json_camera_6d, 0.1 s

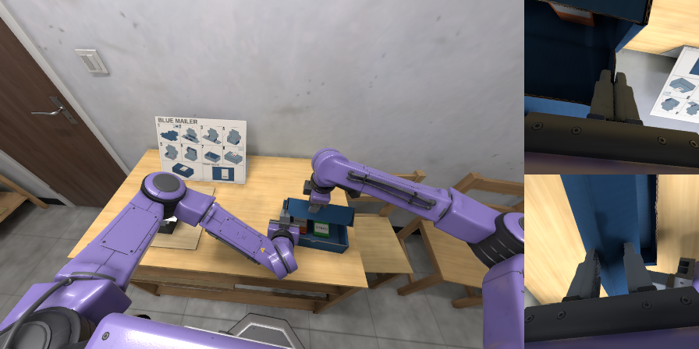R 172 100 639, 3 58 82, -18 80 -56, 32. L 82 144 685, 17 -38 91, -98 -13 13, 6. Base. Head 9 48. Camera 732, 0 -67 -74
{"right": {"position": [0.172, 0.100, 0.639], "rotation": [0.983, 0.135, -0.126, -0.183, 0.804, -0.565], "gripper": 0.032}, "left": {"position": [0.082, 0.144, 0.685], "rotation": [-0.068, 0.917, 0.393, -0.984, -0.127, 0.126], "gripper": 0.006}, "base": [0.000, 0.000, 0.000], "head": [0.157, 0.839]}

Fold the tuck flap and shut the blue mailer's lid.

{"right": {"position": [0.172, 0.100, 0.639], "rotation": [0.982, 0.137, -0.127, -0.185, 0.804, -0.566], "gripper": 0.034}, "left": {"position": [0.082, 0.144, 0.685], "rotation": [-0.068, 0.914, 0.401, -0.984, -0.127, 0.125], "gripper": 0.021}, "base": [0.000, 0.000, 0.000], "head": [0.157, 0.838]}
